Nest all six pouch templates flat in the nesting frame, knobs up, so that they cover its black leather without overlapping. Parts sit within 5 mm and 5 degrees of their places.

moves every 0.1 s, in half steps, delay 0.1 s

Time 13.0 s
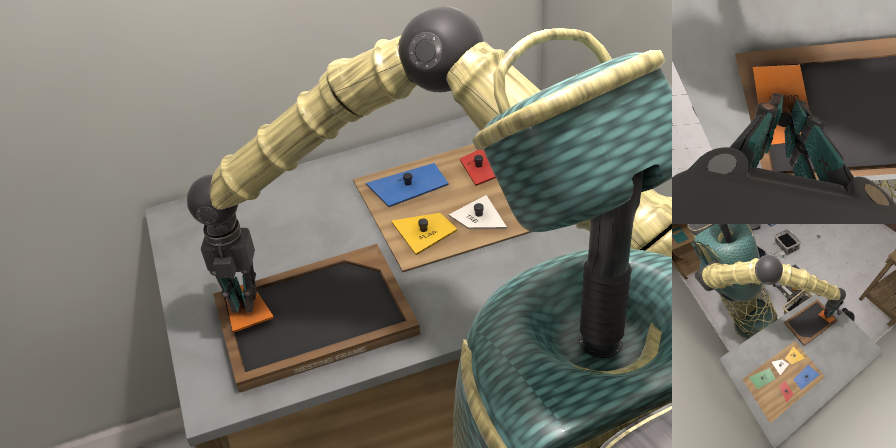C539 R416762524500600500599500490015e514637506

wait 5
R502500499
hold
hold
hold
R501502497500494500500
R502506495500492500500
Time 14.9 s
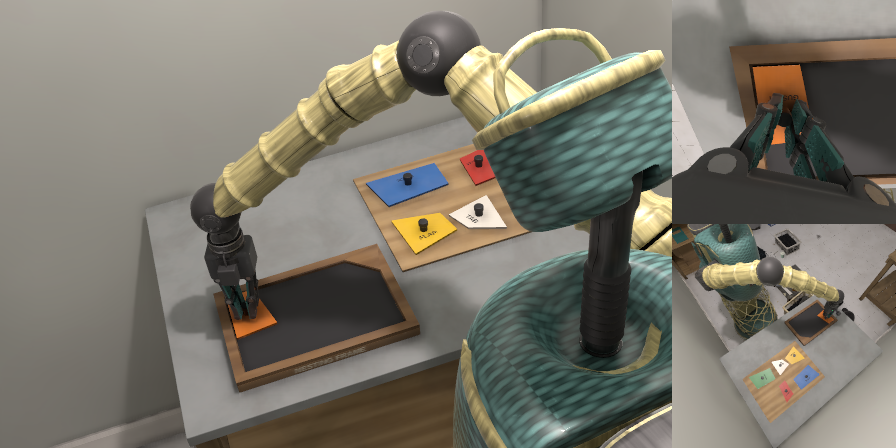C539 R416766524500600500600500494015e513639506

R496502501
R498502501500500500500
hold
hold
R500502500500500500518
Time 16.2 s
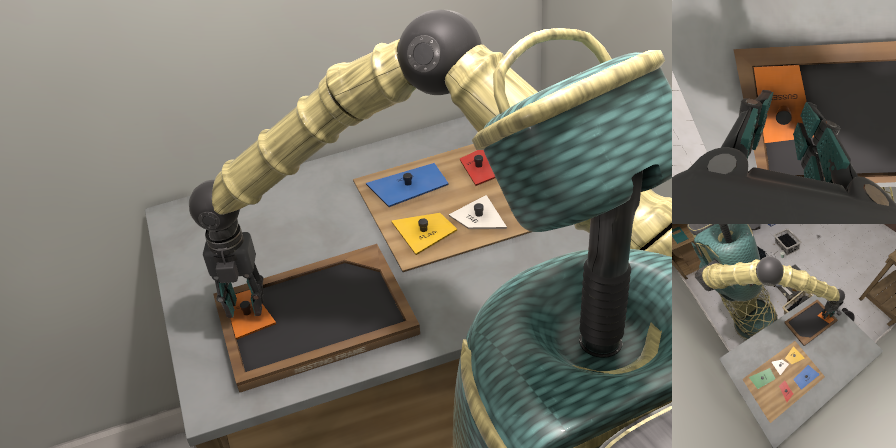C539 R416763524500600500600500494040e515637506

R546476525500488500500e547480527
R568486538500484500500e561478534
R586492550500480500500e574478540
R597498556500478500500e581482543
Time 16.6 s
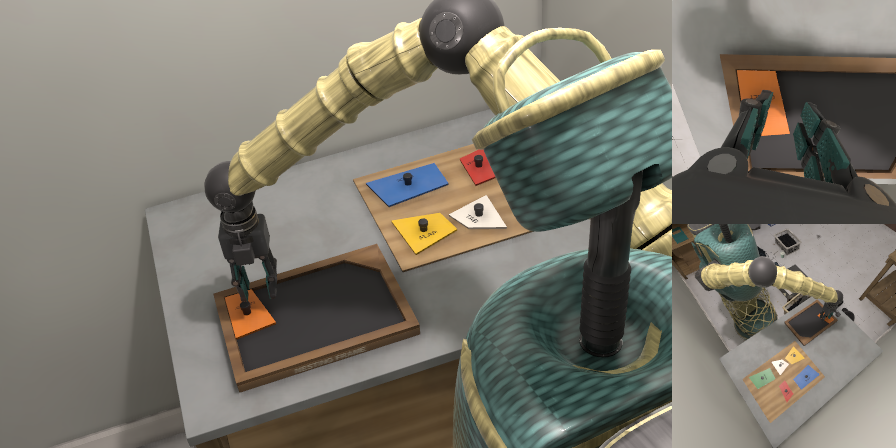C539 R428758531499600500600501504040e528632513

R602500557499478498500e584486544
R602500557499476498500e588490543
R602500557499476498500e589494540
R602500557499478498500e589496536
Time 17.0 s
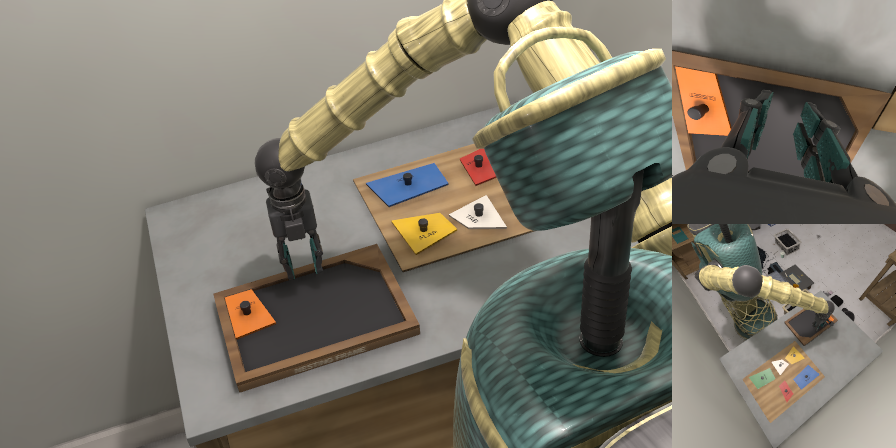C539 R450758543499600500598501521040e547629522

R600500558500478500500e590496533
R600500558500478500500e592500531
R602500557499476498500e593502528
R602500557499476498500e594506526
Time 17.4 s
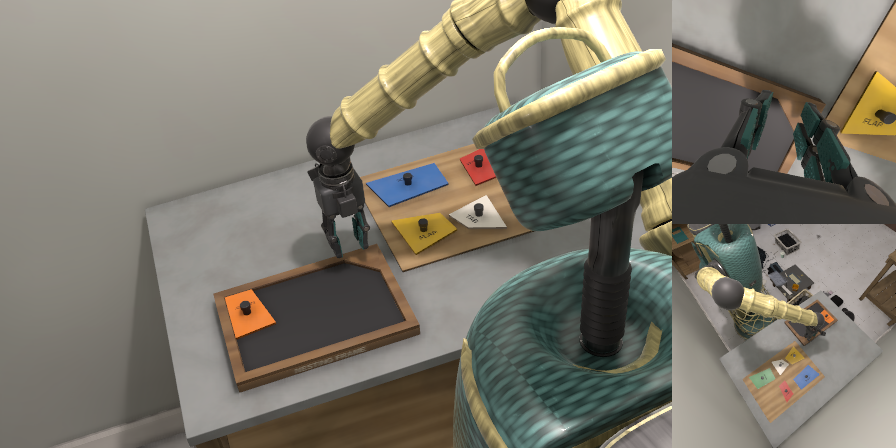C539 R472758555499600500593501537040e568629529

R599498556502478499500e594508521
R594500553502480499500
R585500546499480498500
R568502538499484498500
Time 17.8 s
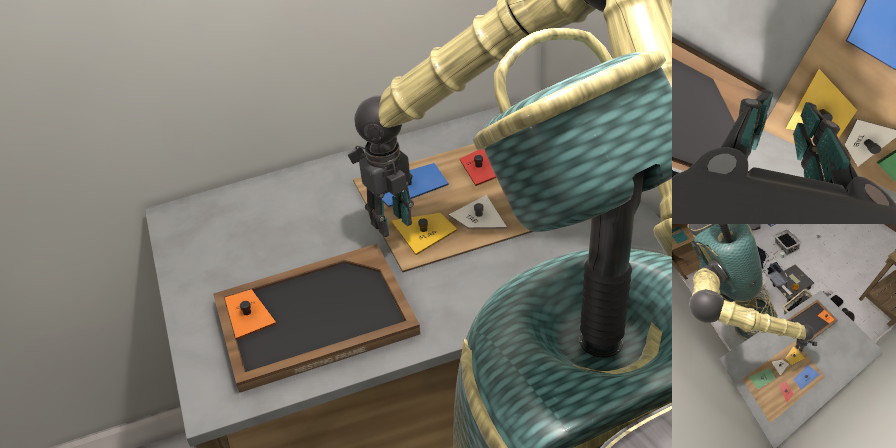C539 R490758566499600500586501551040e583631532

R552508529499488498500e547512510
R536514520502492499500e531514509
R522518513502496499500
R509516507
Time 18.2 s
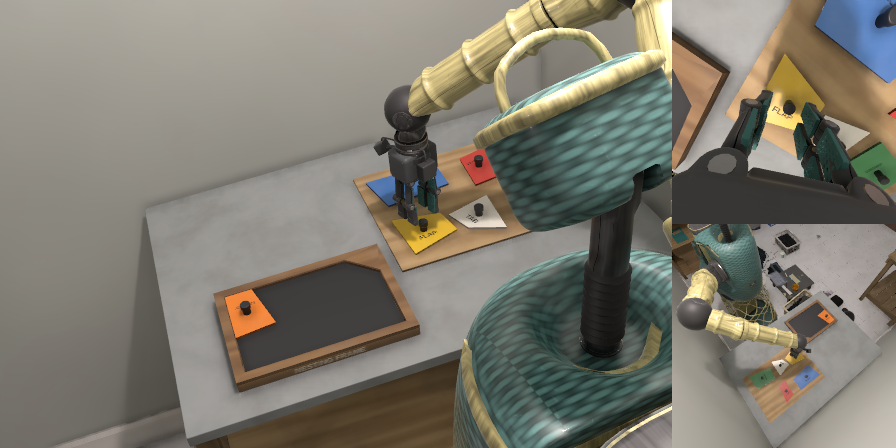C539 R503760573499600500581500559040e594634535

R503510501
hold
R499502498
hold
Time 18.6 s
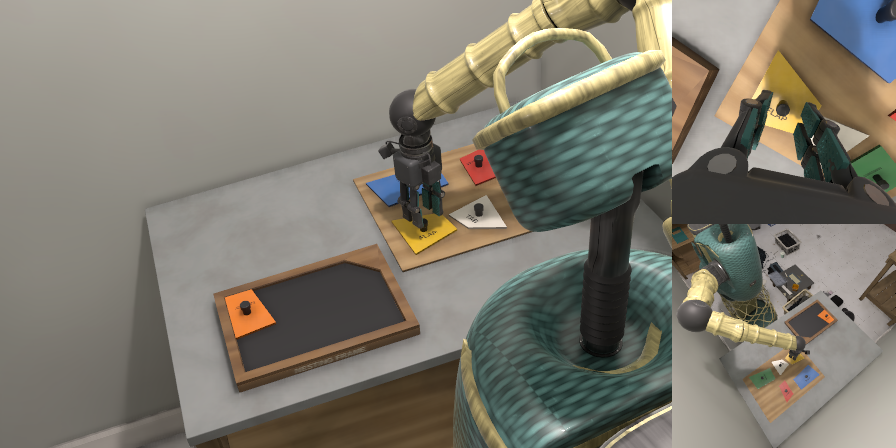C539 R504762574500600500581500559040e594634535

hold
R500498500
hold
hold
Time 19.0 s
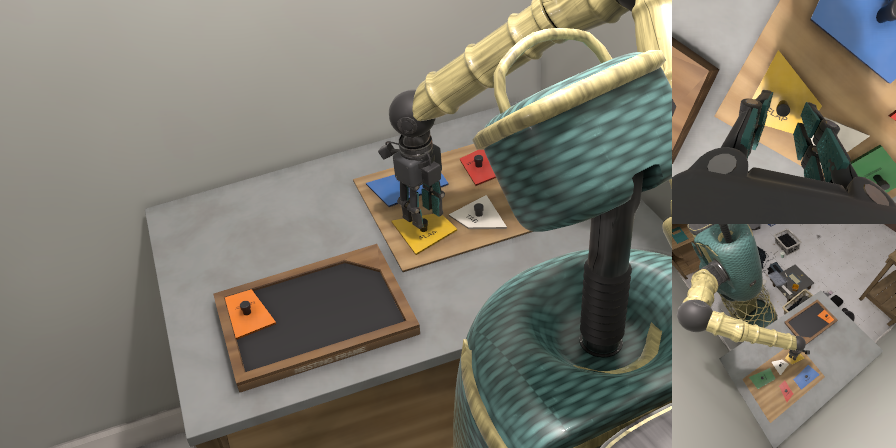C539 R504762574500600500581500559040e594634535

R497508499
R497518499
R499526498
R500526500
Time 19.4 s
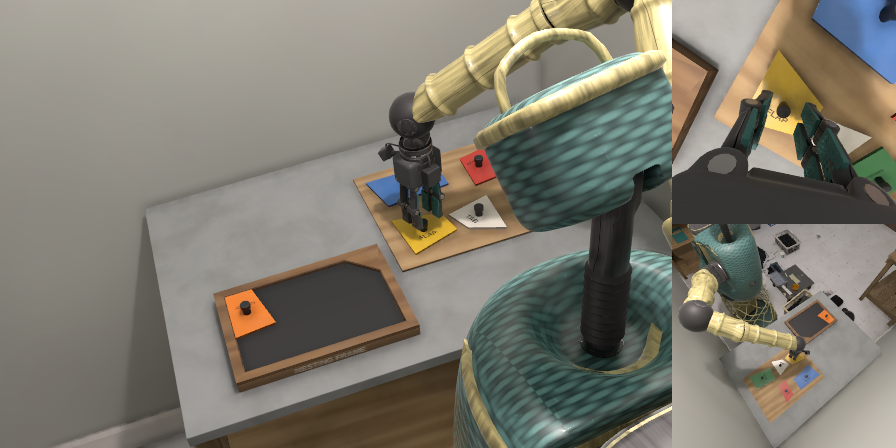C539 R504765573500600500581500559040e592636536

R500520500
R500514500
hold
R499502498
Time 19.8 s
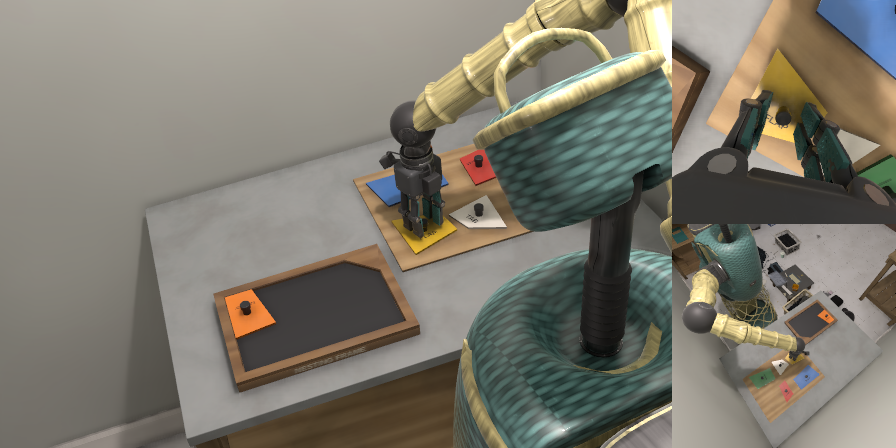C539 R504769574500600500581500559040e591637537

R499500498500498500460
hold
hold
R500498500
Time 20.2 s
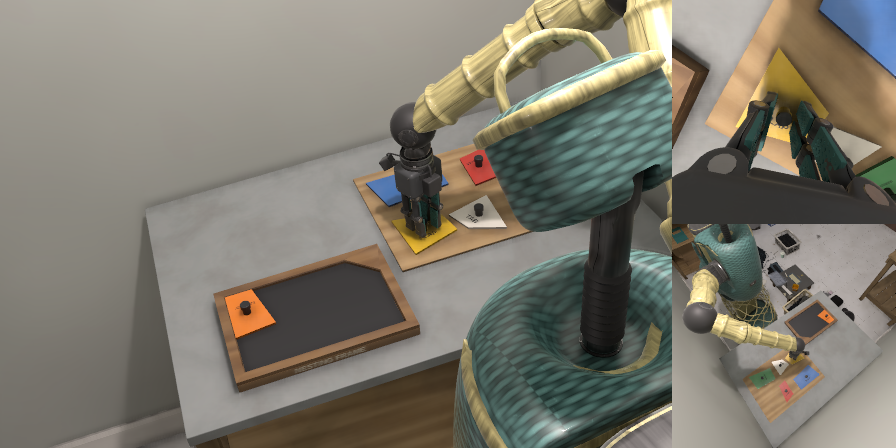C539 R504769573500600500580500560017e591637537

hold
hold
hold
R500482500e510496498
R497462499500502500500e514486492
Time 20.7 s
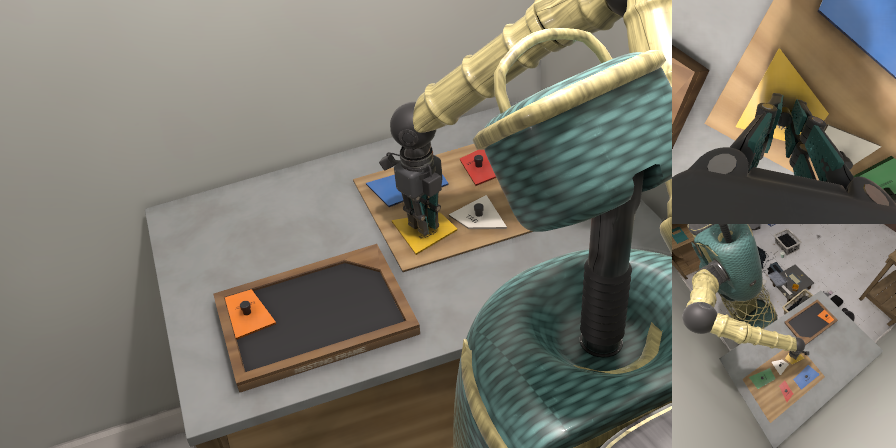C539 R504769573500600500580500560015e591637537

R491446495500506500500e508476486
R480440486500514500500e495468481
R460448475500526500500e472464477
R441460465500540500500e445464474
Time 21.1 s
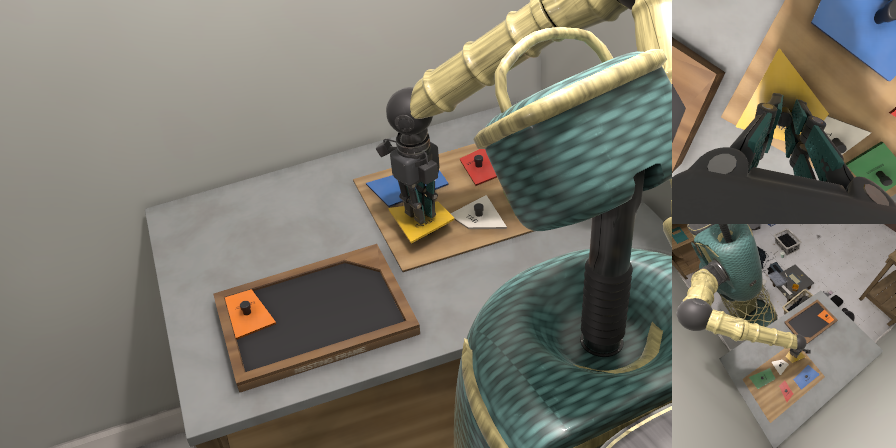C539 R501757572500600500585500553015e591630532

R419478452499554498500e413466470
R400492442500566500500e389466464
R394500436500572500500e380470457
R393498435501572502500e380474450
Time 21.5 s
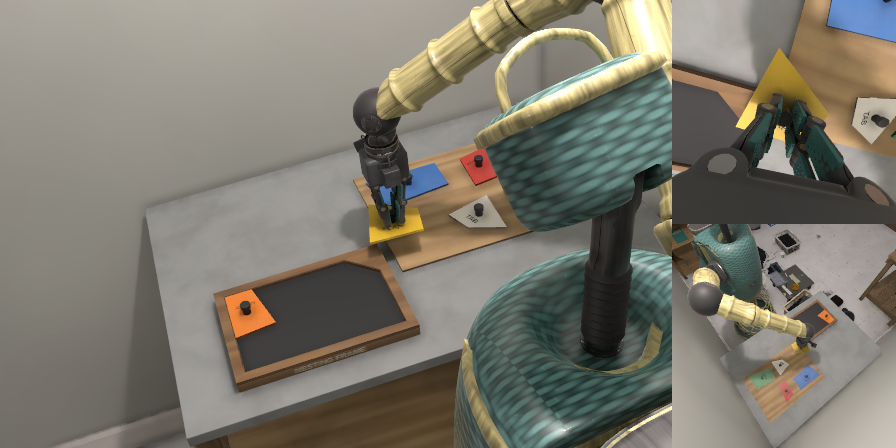C539 R482754561500600500599500513015e569623525

R395498436501572502500e384478445
R394498438501572502500e384484440
R394500436500572500500e387490437
R396498438500572500500e392494433
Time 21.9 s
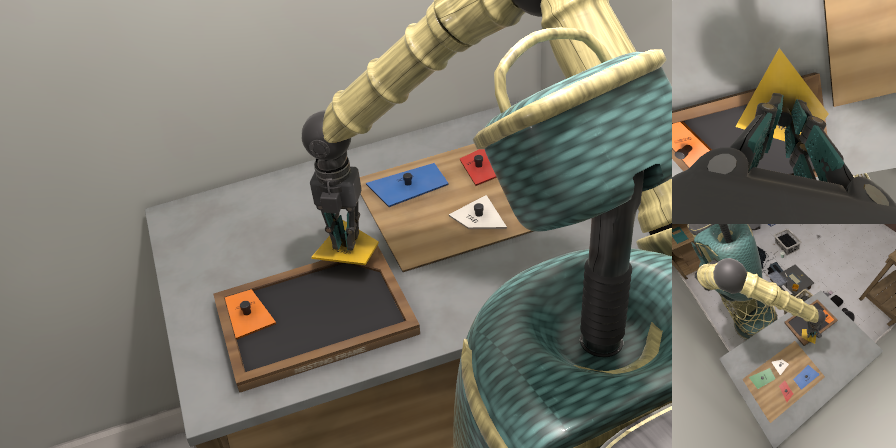C539 R463754549500600500594500466015e549620515

R406498442501566502500e404498435
R418500450501556502500e419502441
R436508463501544502500e435508455
R452518471501532502500
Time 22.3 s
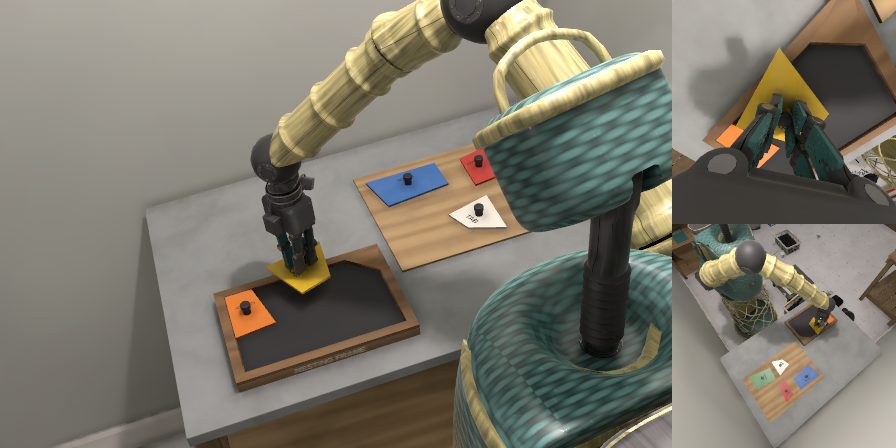C539 R440754536501600500564500423015e524620499

R471524481501520502500
R486526491500512500500
R495522498e494516511
R500518500e505514519
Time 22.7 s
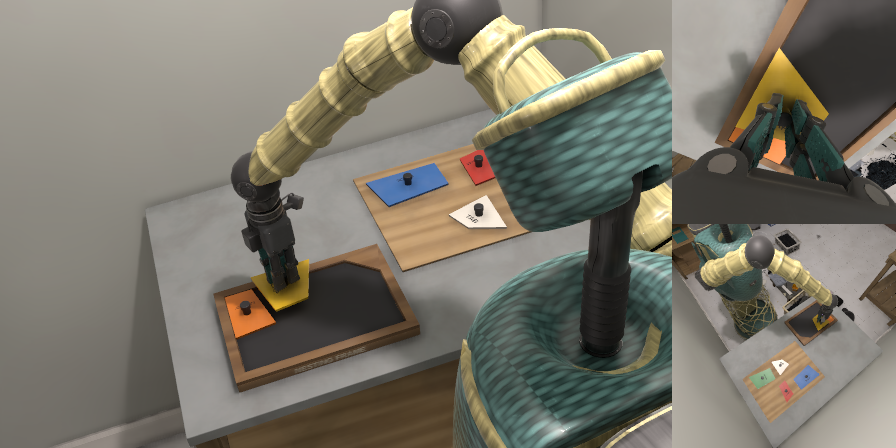C539 R435759532500600500553500415015e519622497

R503510501e510510520
R502506499e508508516
R500504500
hold
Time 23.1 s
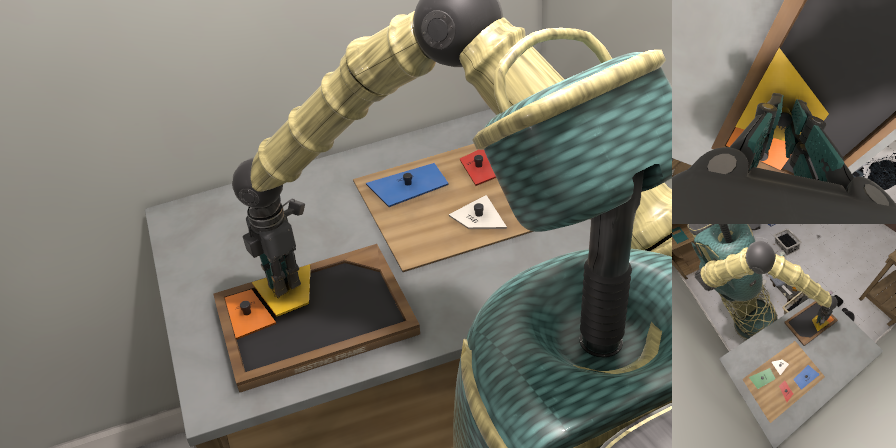C539 R435761532500600500553500415015e520625500

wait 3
R499500498
hold
hold
R499506498
R501514497498500501500
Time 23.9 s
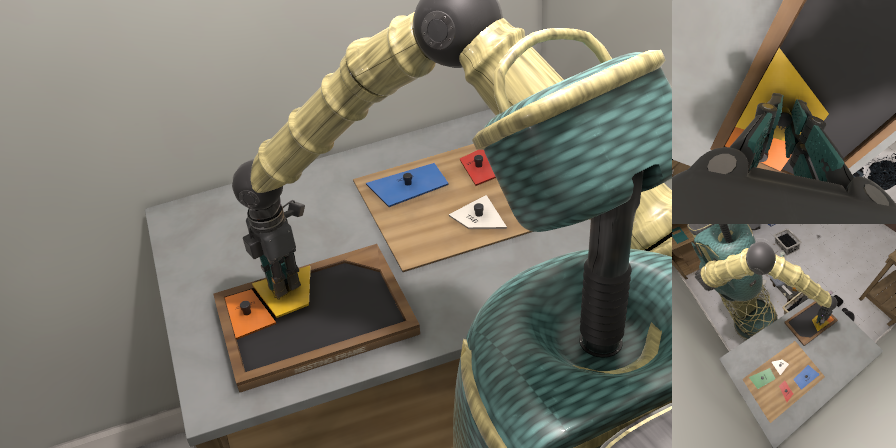C539 R435762532500600500553500415015e520625501

R501518497
R500514500
R500508500
R498504501
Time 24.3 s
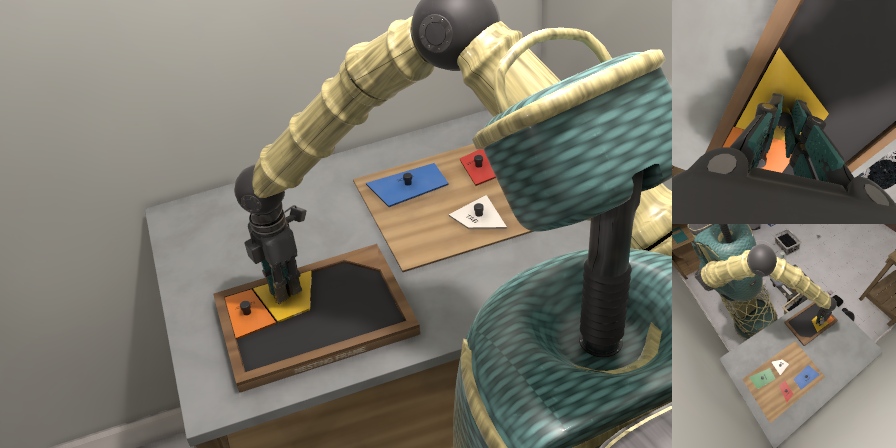C539 R435765532500600499553499415015e519627502

R496504500
R494502500
hold
R498502501
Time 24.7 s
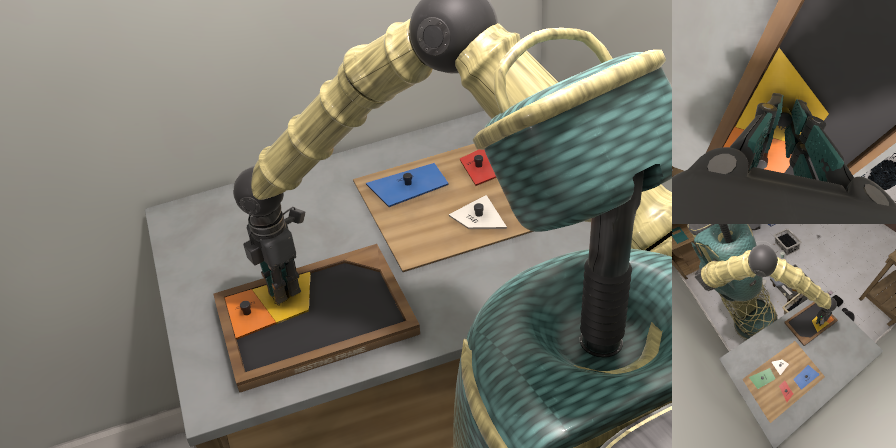C539 R434766532500600499553499415015e518628502

hold
hold
R500502500500500500518
hold
hold
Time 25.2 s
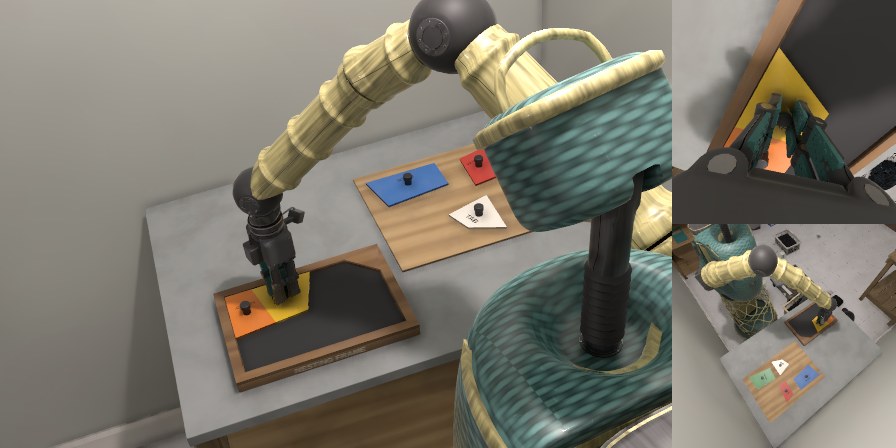C539 R434766532500600499553499415025e518628502

hold
R500494500500500500507
R500486500
R504476505
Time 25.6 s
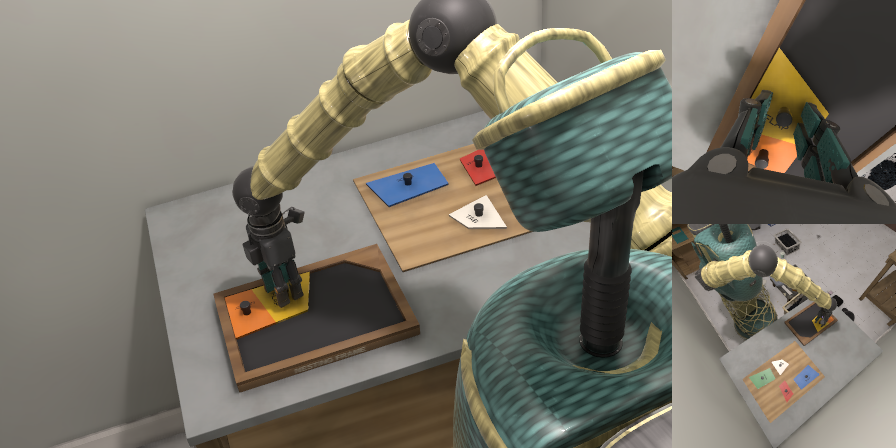C539 R434765532500600499553499415040e518628502

R513470510
R528470521e532480511
R544474536e545482521
R565484556e555484530
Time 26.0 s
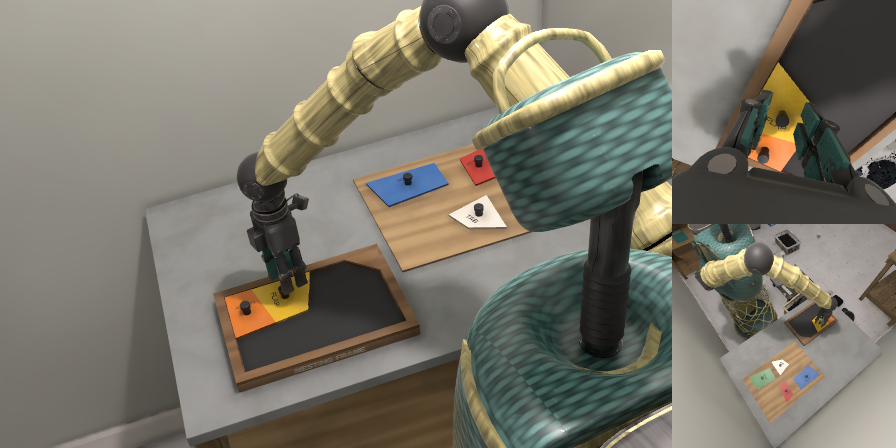C539 R439759537500600499553500415041e525623503

R582494571e562490538
R593498579e571492543
R597500582e573496544
R597500584e572498543
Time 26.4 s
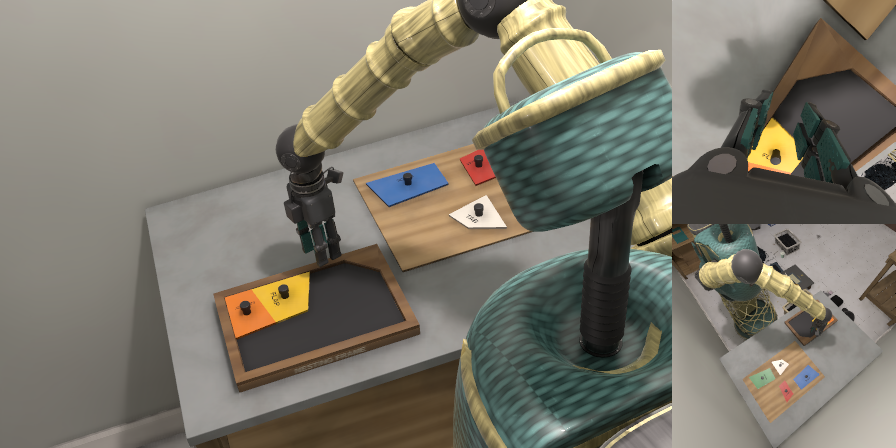C539 R456758551500600499553500415041e536622510

R597502582e571502539
R595500583e572504536
R595498583e571506534
R597498582e571508534
